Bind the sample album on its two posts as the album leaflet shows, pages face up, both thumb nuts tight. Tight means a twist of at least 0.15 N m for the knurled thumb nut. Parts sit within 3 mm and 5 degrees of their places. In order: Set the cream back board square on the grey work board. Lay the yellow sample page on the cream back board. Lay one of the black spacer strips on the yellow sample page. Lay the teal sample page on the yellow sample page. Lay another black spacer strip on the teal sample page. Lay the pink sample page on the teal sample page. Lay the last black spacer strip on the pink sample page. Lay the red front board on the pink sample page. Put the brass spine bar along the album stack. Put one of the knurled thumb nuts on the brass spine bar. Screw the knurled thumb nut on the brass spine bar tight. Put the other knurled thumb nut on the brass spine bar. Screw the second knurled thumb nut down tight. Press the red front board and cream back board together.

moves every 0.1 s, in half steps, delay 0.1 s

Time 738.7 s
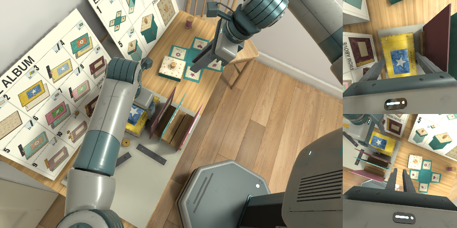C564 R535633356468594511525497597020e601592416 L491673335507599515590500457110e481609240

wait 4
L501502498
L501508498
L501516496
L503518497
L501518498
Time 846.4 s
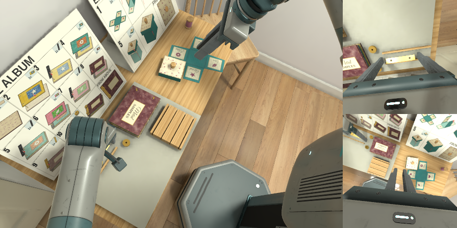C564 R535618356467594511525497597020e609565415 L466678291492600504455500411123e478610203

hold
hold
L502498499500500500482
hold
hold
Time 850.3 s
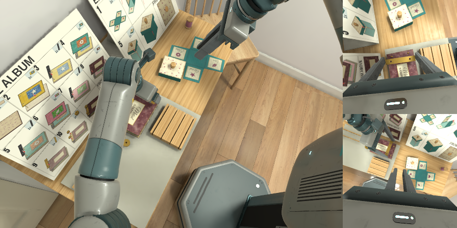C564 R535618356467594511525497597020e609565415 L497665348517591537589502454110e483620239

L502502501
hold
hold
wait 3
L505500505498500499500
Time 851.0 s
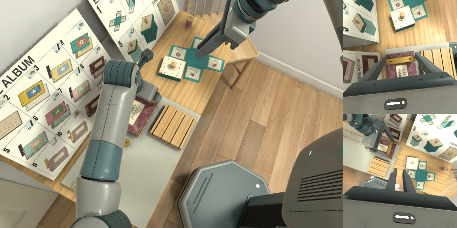C564 R535618356467594511525497597020e609565415 L497666349518590539590500457110e483621239

L508504515
L512506522499502498500
L512506522499502498500
L509506513
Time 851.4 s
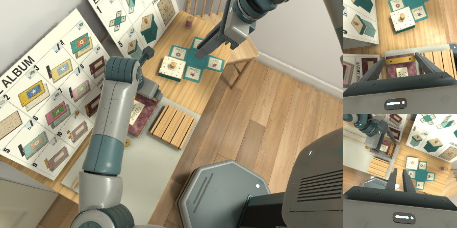C564 R535618356467594511525497597020e609565415 L499667352519591538590499457110e484621242

L505506505
L502508499
L501508498
L501510498
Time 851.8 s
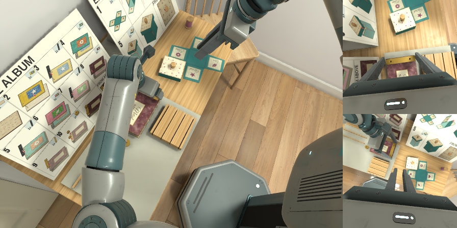C564 R535618356467594511525497597020e609565415 L499669353520591537590498457110e485622244

L501510498
L501510498
L501508498
hold
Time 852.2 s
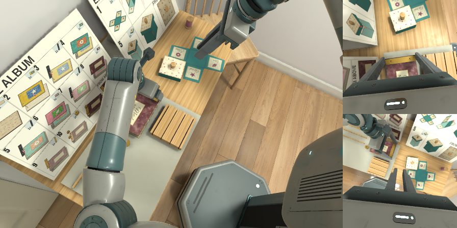C564 R535618356467594511525497597020e609565415 L499671353520591537590498457110e485623244

hold
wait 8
L501498496500500500511
hold
hold
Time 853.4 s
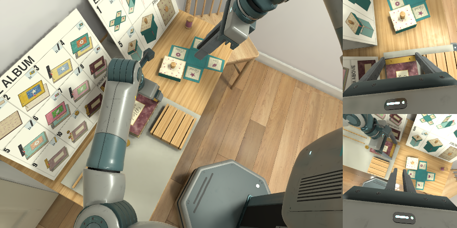C564 R535618356467594511525497597020e609565415 L499672353520591537590498457118e485624244

hold
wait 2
R507498510502500499500 L501488496
R516498525502502499500e526502510 L499480487499500502500
R528498547505502497500e546504515 L491472466495498503500
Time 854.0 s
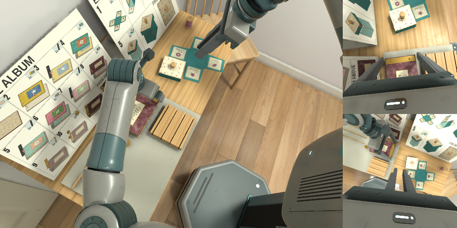C564 R536618357468594512525496597020e609565415 L499671353520591537590498457121e485623244

R537498560505502497500 L485474442488496505500
R534500557505502497500 L477482412479494507500
R525498542505502497500 L470492392472492511460
R514498523 L464498378468488512460
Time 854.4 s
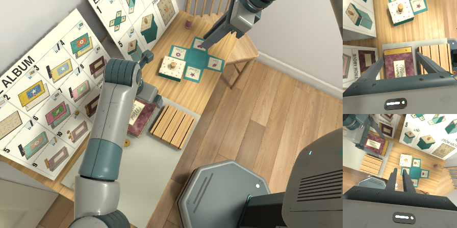C564 R541618368469594515526494596020e619566418 L496667342515594530591498459118e482619239

R506498508 L463500373467488514460
L464500371467488514460
L466502376469488514471
L470508392471490513500
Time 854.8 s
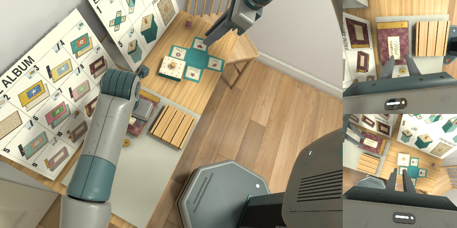C564 R542618370470594516527492596020e622567419 L490667319506599512594498467037e479614229

L476514414478492511500
L487518444486496504500
L492518469
hold
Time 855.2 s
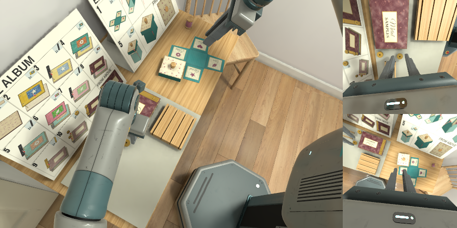C564 R543618370470594516527492596020e621567419 L486670306500600501596500471037e478611221

hold
L501500498
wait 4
L501508498
L501520498499500502500
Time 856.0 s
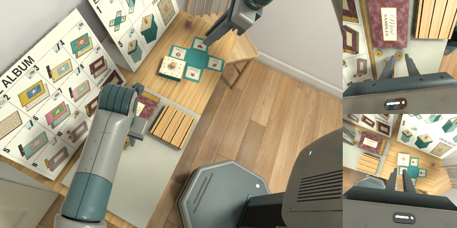C564 R542618370470594516527492596020e621567419 L486671305501600500596499471037e478612221

L501530498
L498532499
L500528500
L501520498
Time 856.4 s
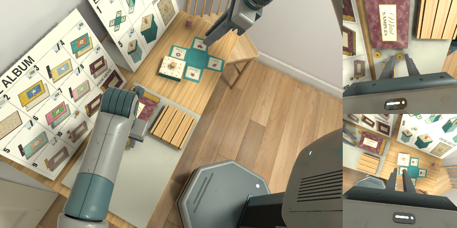C564 R542618370470594516527492596020e621567419 L485676305500600499596500471037e478614221

L501510498
hold
hold
L502498499500500500463
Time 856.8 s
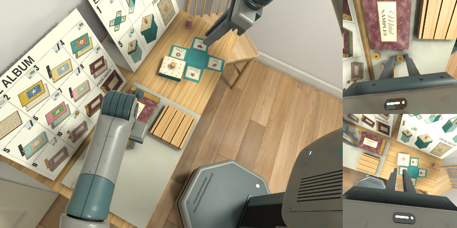C564 R542618370470594516527492596020e621567419 L485679305500600499596500471037e479616221

hold
hold
L501498498
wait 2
L502486501
L501470504502498501500
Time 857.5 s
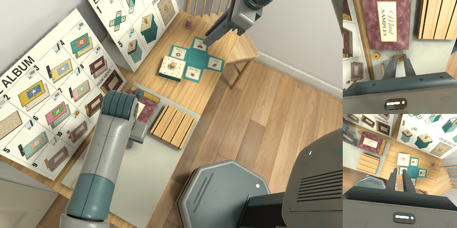C564 R542618370470594516527492596020e621567419 L485679305500600499596500471024e479616221

L504442514502492501500
L506420524500482500500
L508402540500470500500
L508394552500462500500e499430562
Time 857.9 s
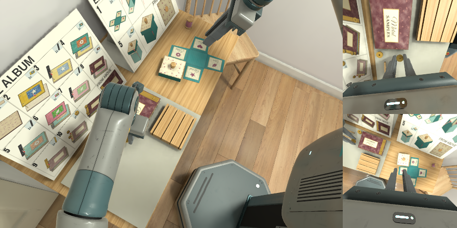C564 R542618370470594516527492596020e621567419 L486670307500600500597500476024e478612223

L511398563500456500500e503414571
L513410572500454500500
L515432587500454500500
L515452600502454501500
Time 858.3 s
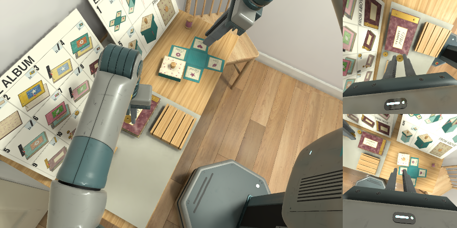C564 R543618370470594516527492596020e621566419 L487653318500600500600500501024e478598235

L516474606502454501500
L515492608501452502500
L515522600501452502500
L514550591501454502500
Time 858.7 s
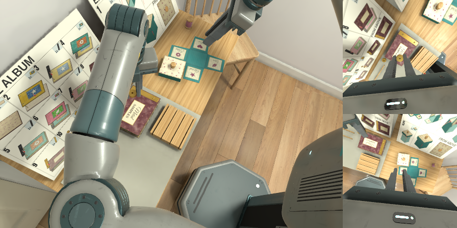C564 R542618370470594516527492596020e621566419 L489647337501600499595500530024e484594253

L511572580501454502500
L510578569501454502500
L508566554501462502500
L506550537504468501500
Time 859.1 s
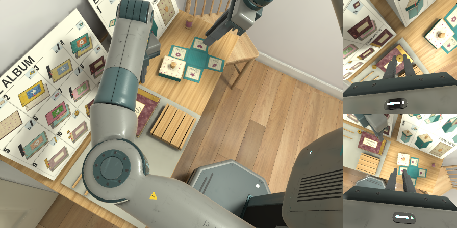C564 R543618370470594516527492596020e621566419 L491657353500600499582500557024e492598269

L503528518504462501500
L501512504502446501500
L501502498500418500500
L501498498500394500500
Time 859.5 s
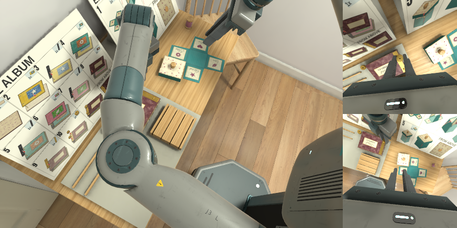C564 R543618370470594516527492596020e621566419 L492664358500600500565500576024e494602273

L501498498500380500500
L501498496499376502500
L501498496499374502500
L503498497500374500500
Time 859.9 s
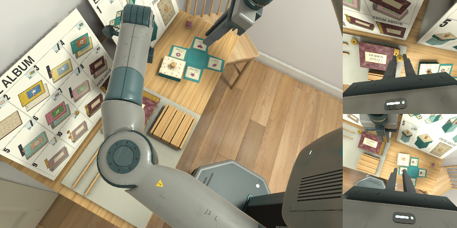C564 R543618370470594516527492596020e621566419 L492664358500600500501500600024e495603273

L502498499500374500500
L501498496500378500500
L501498496500396500500
L501498496500420500500
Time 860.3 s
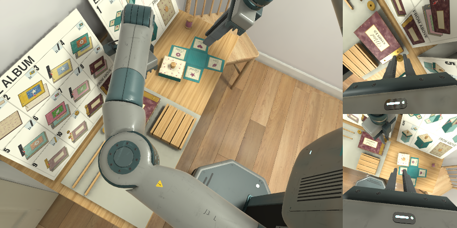C564 R543618370470594516527492596020e621566419 L492664358500600500431500572024e495605273

L501502498500452500500
L501506498
L501510498
L501510496
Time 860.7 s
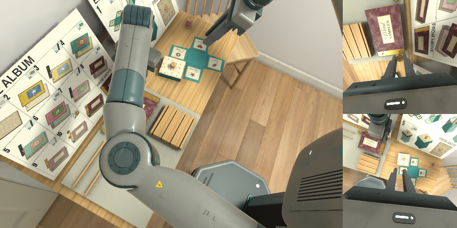C564 R543618370470594516527492596020e621566419 L492665358500600499409500542023e495606273

L501506496
L501502496
hold
hold
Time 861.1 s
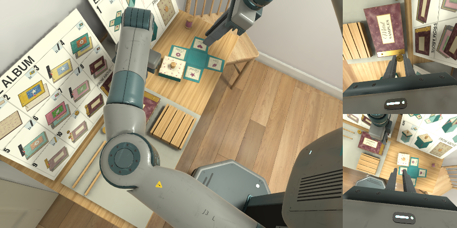C564 R543618370470594516527492596020e621566419 L492667358500600499409500542023e495607273

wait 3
L498500491502498501500
L494502484
L491504479
L491504479
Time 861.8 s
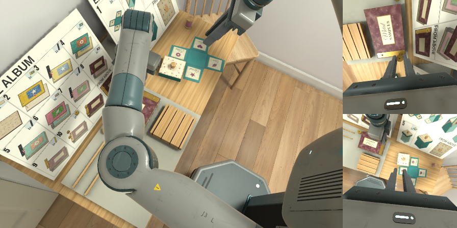C564 R543618370470594516527492596020e621566419 L491667357500600500409500541023e495608272

L496504486
L498506493
L501506498
L501508498
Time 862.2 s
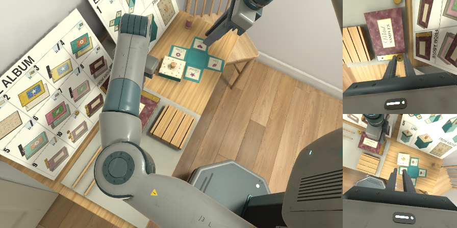C564 R543618370470594516527492596020e621566419 L490669355500600500409500541023e493609269

L501508498
L501508496
L501508496
L501508496
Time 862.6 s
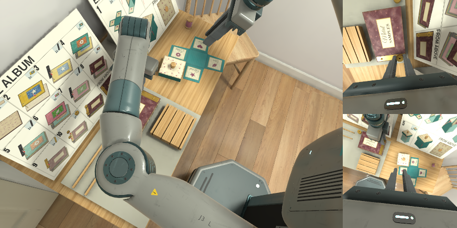C564 R543618370470594516527492596020e621566419 L490671355500600500409500541023e494610270

hold
hold
hold
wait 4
L501500498500522500500
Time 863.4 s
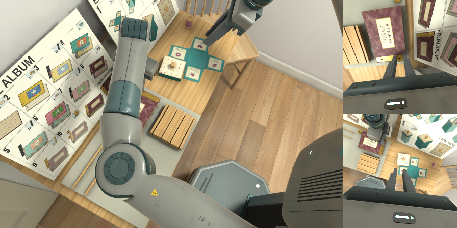C564 R543618370470594516527492596020e621566419 L490671355500600500409500541023e493610269

L501500498500548500500
L501500498500584500500
L501500498500608500500
L501500498500624500500
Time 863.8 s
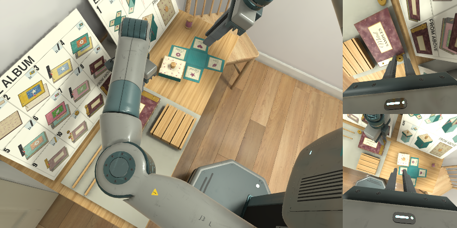C564 R543618370470594516527492596020e621566419 L491671355500600500428500569023e493609269

L501500498500630500500
L501500498500632500500
L501500498500630500500
L501500498500630500500
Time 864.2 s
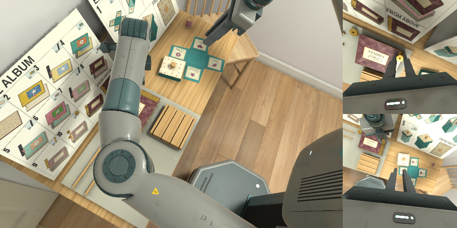C564 R543618370470594516527492596020e621566419 L491671355500600500499500600023e493607269

L501500498500630500500
L501498498500632500500
L501498498502632501500
L501498498502630501500
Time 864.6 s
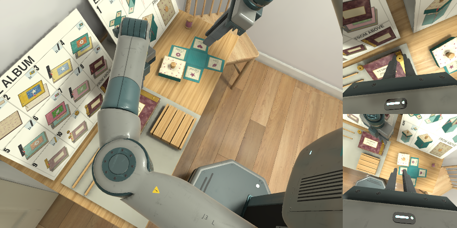C564 R543618370470594516527492596020e621566419 L491671355500600500572500569023e493605269

L501498498500630500500
L501498498500630500500
L501498498500630500500
L501498498500630500500
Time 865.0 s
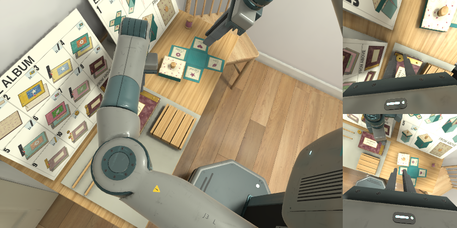C564 R543618370470594516527492596020e621566419 L490672355500600500600500495023e492603269

L501498496500630500500
L501498496500630500500
L501498496500630500500
L501498496500630500500
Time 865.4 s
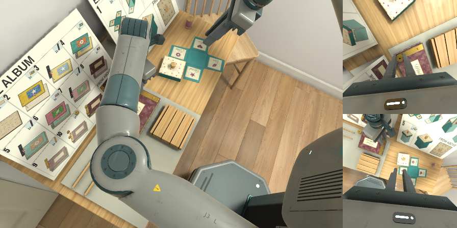C564 R543618370470594516527492596020e621566419 L490672355500600500565500424023e492602269

L501498496500630500500
L501498496500630500500
L501498498500630500500
L501498498500630500500
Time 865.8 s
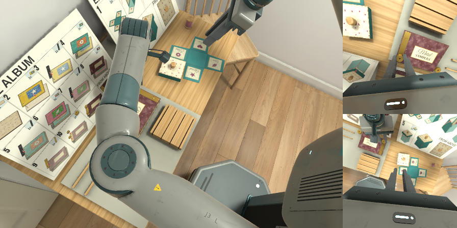C564 R543618370470594516527492596020e621566419 L491672355500600500490500400023e492601269

L501498498500630500500
L501498498500630500500
L501498496500626500500
L501498496500608500500
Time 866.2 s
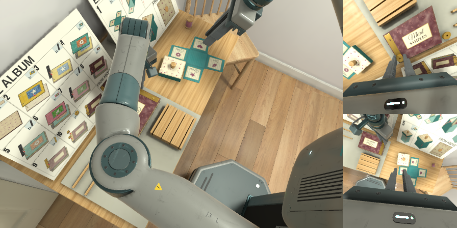C564 R543618370470594516527492596020e621566419 L491672355500600500421500439023e492600269

L501498496500584500512
L501498496500550500500
L501498498
hold
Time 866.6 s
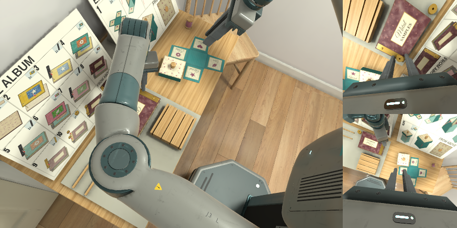C564 R543618370470594516527492596020e621566419 L491672354500600500402500481035e492600269

L501498498
hold
hold
L501486496
L502474492502500501500
